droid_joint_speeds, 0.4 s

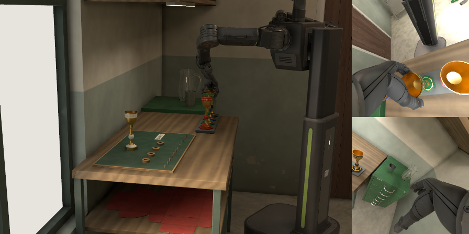R joints 143 88 -124 123 -91 70 -159, 441 -340 1185, 0 0 -100, 97 26 0, 81, tips 13 -10 103, 18 89 104, 3 90 105, -11 90 102, -24 88 86. L joints 96 50 -121 104 106 -59 -78, 441 218 943, 19 29 -94, 52 78 35, 61, tips 13 -2 105, 21 -76 105, 5 -76 105, -8 -35 49, -18 -34 45. Torso joints 803. Base. Camera -1011 2184 1394, 63 -74 -23, -76 -65 1

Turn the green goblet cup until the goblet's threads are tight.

[0.01, -0.01, 0.01, -0.01, 0.02, 0.01, 0.00, 0.00, 0.000, 0.000, 0.000, 0.000, 0.000, 0.000, 0.000, 0.000, 0.000, 0.000, 0.000, 0.000, 0.000, 0.000, 0.000, 0.10, 0.20, -0.12, 0.30, -0.82, 0.38, 2.71, 0.20, 0.000, -0.003, 0.000, -0.002, 0.001, 0.000, 0.000, 0.000, 0.000, 0.000, 0.004, 0.012, 0.000, 0.001, 0.006, -0.008, 0.000, 0.000, 0.000]
